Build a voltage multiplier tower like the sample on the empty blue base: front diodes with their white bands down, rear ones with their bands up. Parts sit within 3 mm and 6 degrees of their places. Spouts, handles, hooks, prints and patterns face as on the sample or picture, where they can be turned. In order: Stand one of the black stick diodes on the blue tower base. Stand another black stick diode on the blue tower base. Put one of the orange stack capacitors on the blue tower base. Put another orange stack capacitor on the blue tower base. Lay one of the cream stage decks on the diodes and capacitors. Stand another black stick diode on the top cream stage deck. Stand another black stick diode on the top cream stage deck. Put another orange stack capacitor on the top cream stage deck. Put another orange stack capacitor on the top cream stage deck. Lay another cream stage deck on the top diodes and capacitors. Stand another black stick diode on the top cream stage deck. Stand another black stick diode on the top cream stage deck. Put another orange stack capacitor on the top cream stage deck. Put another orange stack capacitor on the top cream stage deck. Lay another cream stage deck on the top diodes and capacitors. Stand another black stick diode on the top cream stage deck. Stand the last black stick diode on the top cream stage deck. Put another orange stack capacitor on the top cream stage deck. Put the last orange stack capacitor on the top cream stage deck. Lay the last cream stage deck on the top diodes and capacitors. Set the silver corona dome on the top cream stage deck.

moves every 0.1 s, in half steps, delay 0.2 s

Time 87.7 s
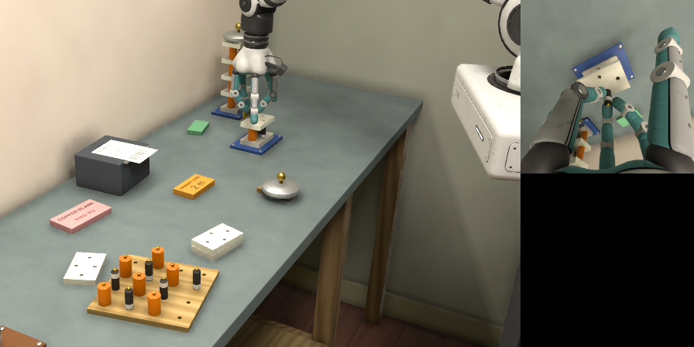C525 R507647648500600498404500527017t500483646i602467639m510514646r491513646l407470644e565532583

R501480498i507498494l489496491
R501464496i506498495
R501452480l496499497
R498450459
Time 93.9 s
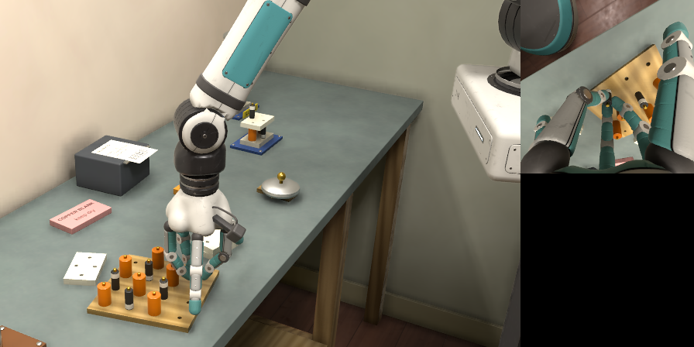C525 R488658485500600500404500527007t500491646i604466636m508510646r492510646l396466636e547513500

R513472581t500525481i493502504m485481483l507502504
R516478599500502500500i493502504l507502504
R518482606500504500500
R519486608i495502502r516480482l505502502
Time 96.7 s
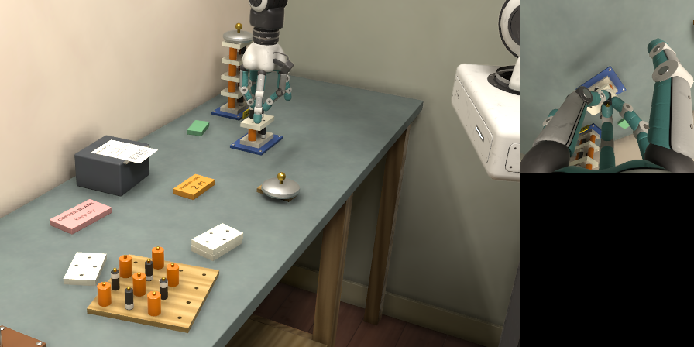C525 R513640636500600499408500540007t500491645i589471645m507510646r493510646l411471645e568516576

R504504508
hold
R501498498
hold
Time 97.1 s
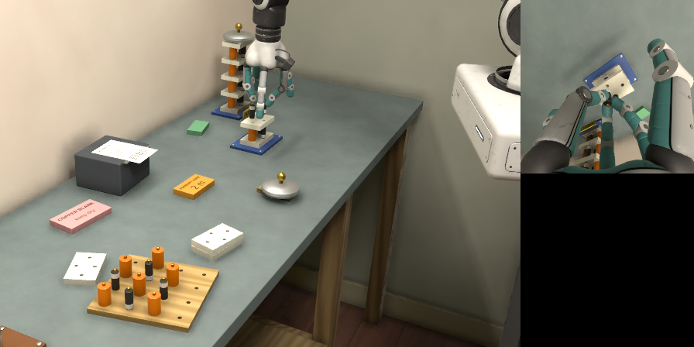C525 R514641644500600499409500541007t500491645i589471645m507510646r493510646l411471645e569521580

hold
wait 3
R504502495503500503500
R505508494505500504500
R504510495
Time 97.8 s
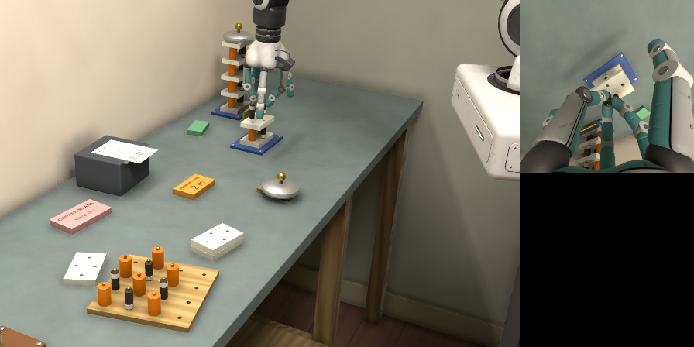C525 R514641644500600500409500541007t500491645i589471645m507510646r493510646l411471645e569521580

R503510497
R501510498
R501508498
R501504498
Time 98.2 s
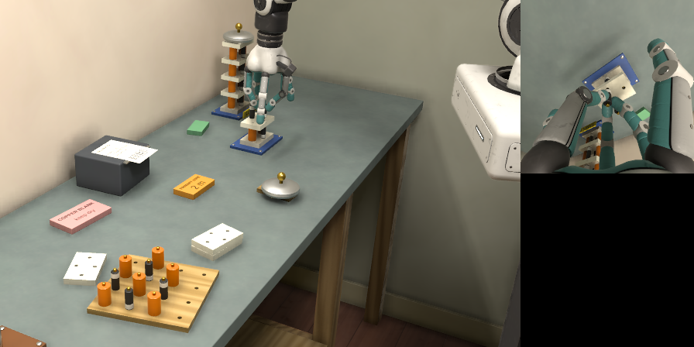C525 R514644644498600502409498541007t500491645i589471645m507510646r493510646l411471645e569521580

R503504497t500524483r518481481
R503506497
R503508497
R503508497
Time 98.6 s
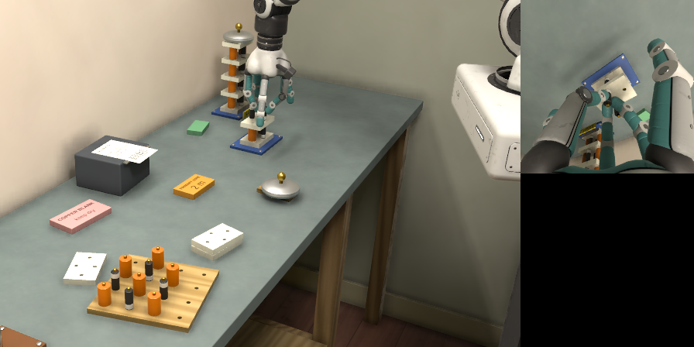C525 R515646644498600502409498541007t500490646i589471645m507510646r493510646l411471645e568522580

R503508497
R503512497
R504514495
hold
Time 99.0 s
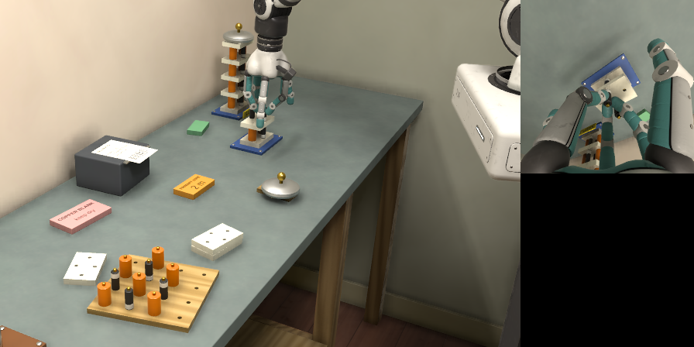C525 R514646644498600502409498541007t500490646i589471645m507510646r493510646l411471645e568522581

hold
R501506498
R501498498t500519488m487486488r514485487
R501498498t500507496m495495496r505495496
Rt500500499m500500499r500501500
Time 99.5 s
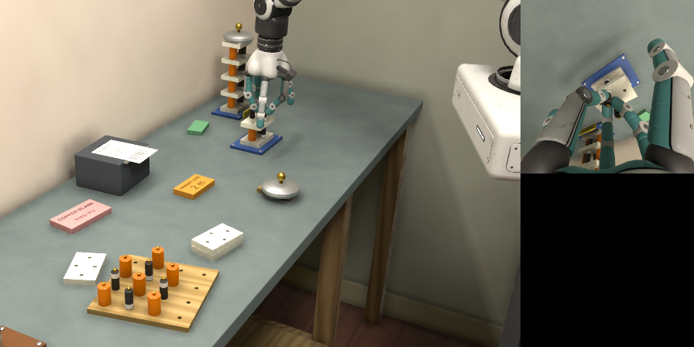C525 R515646644498600502409498541007t500490646i589471645m507510645r493510646l411471645e568522581

Rt500499500m500501500
Rr500500499
Rt500499500m500500499
Rt500497500i502499499m501502500r499502500l498499499
